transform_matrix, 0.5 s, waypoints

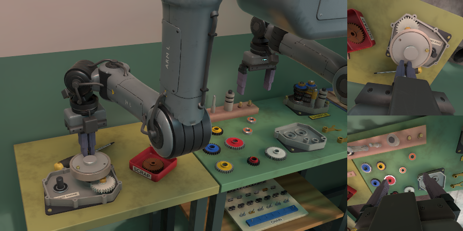R 428 -220 156, 0 0 -100, 0 -100 0, 94. L 358 346 91, 0 0 -100, -10 99 0, 8. Base. Camera -480 511 682, 78 -38 -50, -41 -91 5
right matrix: 1.000 0.000 0.000 0.428 0.000 -1.000 0.001 -0.220 0.000 -0.001 -1.000 0.156; gripper: 0.094
left matrix: -0.995 -0.103 0.000 0.358 -0.103 0.995 0.000 0.346 0.000 0.000 -1.000 0.091; gripper: 0.008
base: 0.000 0.000 0.000

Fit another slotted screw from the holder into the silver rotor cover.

right matrix: 1.000 0.000 0.000 0.428 0.000 -1.000 0.000 -0.221 0.000 0.000 -1.000 0.156
left matrix: -0.551 0.834 -0.001 0.358 0.834 0.551 0.001 0.346 0.001 0.000 -1.000 0.090; gripper: 0.007
